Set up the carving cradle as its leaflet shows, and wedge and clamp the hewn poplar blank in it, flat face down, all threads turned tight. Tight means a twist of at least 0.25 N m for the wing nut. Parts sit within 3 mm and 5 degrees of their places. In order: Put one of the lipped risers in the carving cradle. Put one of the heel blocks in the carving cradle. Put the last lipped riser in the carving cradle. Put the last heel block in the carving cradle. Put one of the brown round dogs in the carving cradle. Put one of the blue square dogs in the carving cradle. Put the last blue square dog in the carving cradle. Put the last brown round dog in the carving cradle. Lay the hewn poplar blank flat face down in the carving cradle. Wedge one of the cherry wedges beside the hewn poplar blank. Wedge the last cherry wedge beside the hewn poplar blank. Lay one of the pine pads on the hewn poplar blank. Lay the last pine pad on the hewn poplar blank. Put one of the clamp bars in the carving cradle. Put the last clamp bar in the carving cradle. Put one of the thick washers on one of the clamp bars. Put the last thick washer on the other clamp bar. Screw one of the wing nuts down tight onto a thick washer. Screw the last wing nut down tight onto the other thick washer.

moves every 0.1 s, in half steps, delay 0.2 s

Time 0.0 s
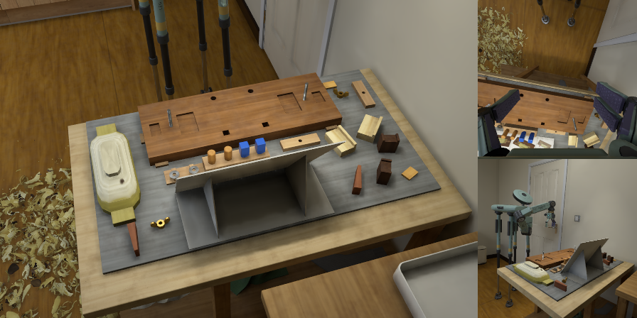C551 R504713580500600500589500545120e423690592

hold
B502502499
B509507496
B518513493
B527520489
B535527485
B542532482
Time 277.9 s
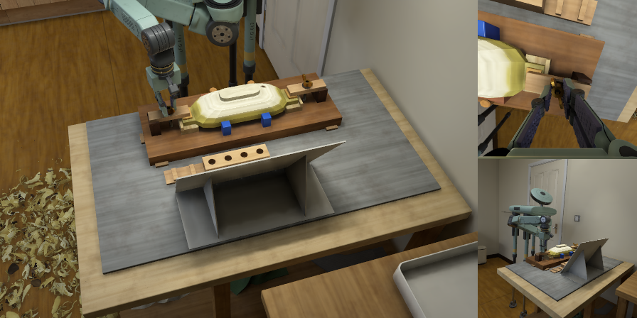C551 R448751497500600500408500461020e404702575

R501500502500564500500e498508496
R503500501500560500500e502498499
R503500501500566500500e498504496
R502500499500570500500
R500500500500572500500e504490500
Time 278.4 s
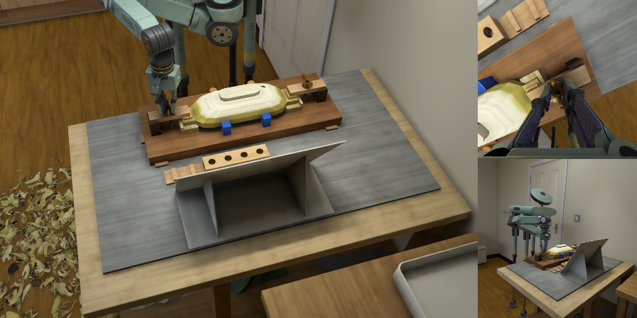C551 R448751497500600500404500527020e405702575

R502500499500572500500e499502498
R502500499500572500500e499502498
R502500499500572500500e498504496
R502500499500568500500e497508497
R502500499500546500500
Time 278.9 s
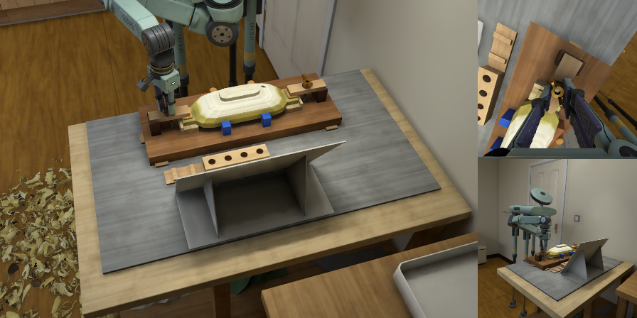C551 R448751497499600500437499578020e405701575

hold
hold
hold
R500500500500500500500
hold
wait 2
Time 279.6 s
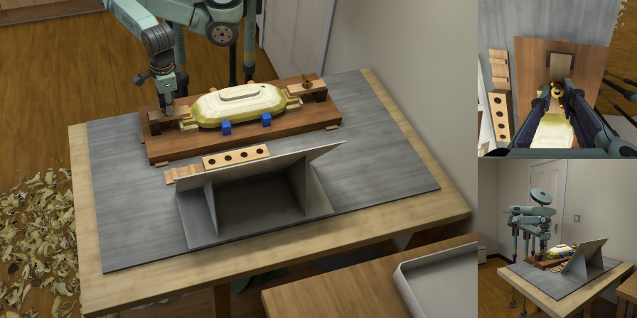C551 R448751497499600500463500593020e404702575

R500500500500502500514
hold
hold
hold
hold
hold
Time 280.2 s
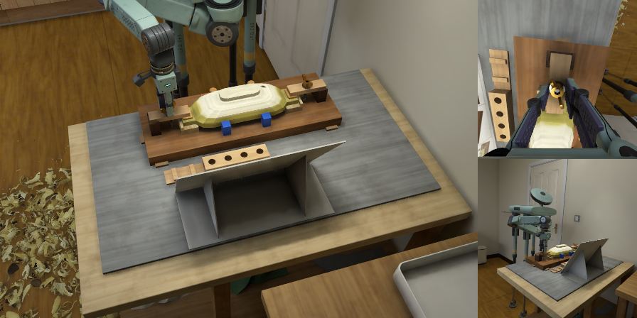C551 R448751497499600500463500593033e404702575

R502494499
R502476499500502500500
R503454501e504490494
R502434504500502500500e504492490
R507426510502502499540e503494488
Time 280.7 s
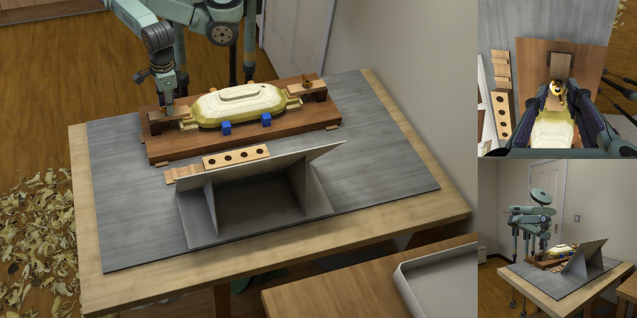C551 R448749497500600500464500593034e405701575

R513424525502500499540e504490500
R520432542500500500540e503492507
R525442554500500500540e498502512
R528458556e499502513
R522470547
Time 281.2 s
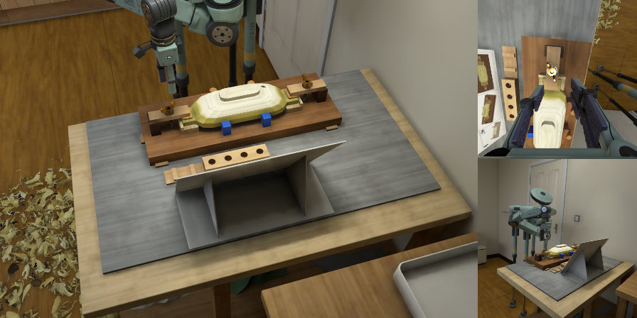C551 R451729503500600500465500594052e406699575

R516480532
R506490515
R502498504
hold
hold
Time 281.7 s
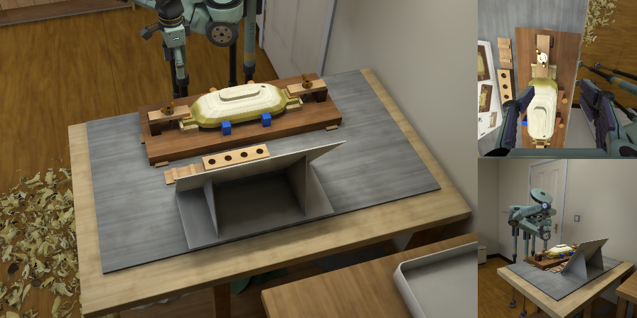C551 R455723512500600500465500594080e406698578

hold
hold
R500502500
hold
hold
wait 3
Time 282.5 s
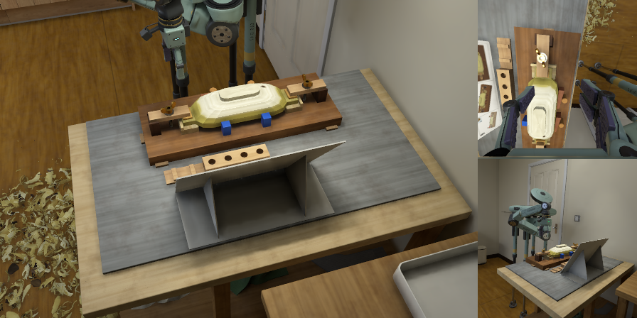C551 R455724512500600500465500594080e406698578

hold
hold
hold
hold
hold
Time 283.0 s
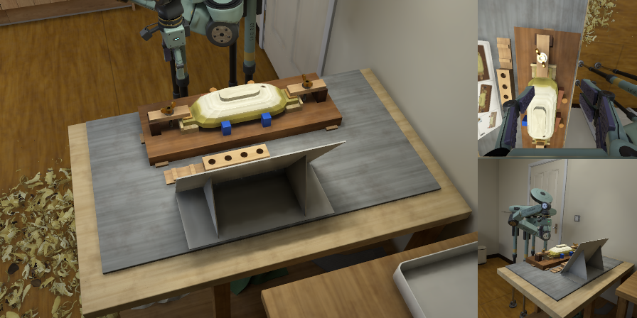C551 R455724512500600500465500594080e406698578

done
